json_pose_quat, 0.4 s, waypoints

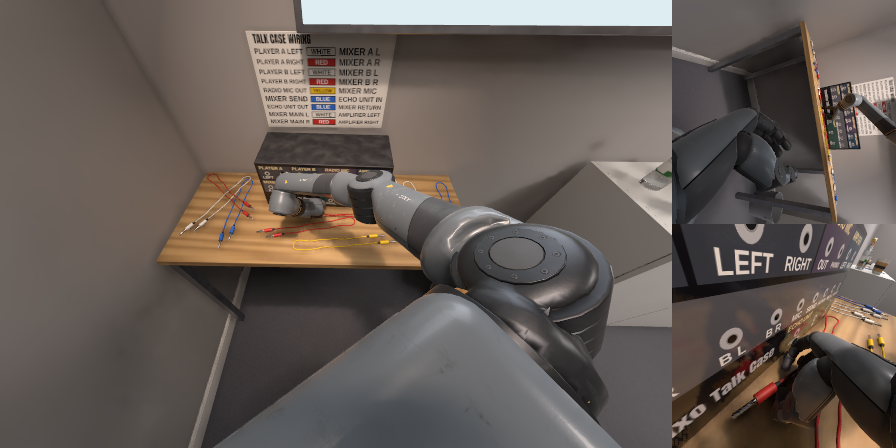R 666 -278 807, 39 -10 -92, -28 -96 -1, 12, tips 17 26 108, 26 66 109, 6 44 76, -13 40 67. L 85 146 786, 21 -96 19, -87 -9 49, 24, tips 16 -27 124, 25 -67 125, 6 -67 125, -14 -67 121. Base. Head -32 52. Camera 114 -40 1489, 52 -33 -79, -54 -84 0
{"right": {"position": [0.666, -0.278, 0.807], "rotation": [0.022, 0.969, -0.140, 0.203], "gripper": 0.012, "thumb": [0.017, 0.026, 0.108], "index": [0.026, 0.066, 0.109], "middle": [0.006, 0.044, 0.076], "ring": [-0.013, 0.040, 0.067]}, "left": {"position": [0.085, 0.146, 0.786], "rotation": [0.623, 0.581, -0.257, 0.456], "gripper": 0.024, "thumb": [0.016, -0.027, 0.124], "index": [0.025, -0.067, 0.125], "middle": [0.006, -0.067, 0.125], "ring": [-0.014, -0.067, 0.121]}, "base": [0.000, 0.000, 0.000], "head": [-0.566, 0.909]}

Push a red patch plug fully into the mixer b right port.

{"right": {"position": [0.662, -0.282, 0.824], "rotation": [0.022, 0.969, -0.140, 0.204], "index": [0.025, 0.066, 0.109]}, "left": {"ring": [-0.015, -0.067, 0.121]}}
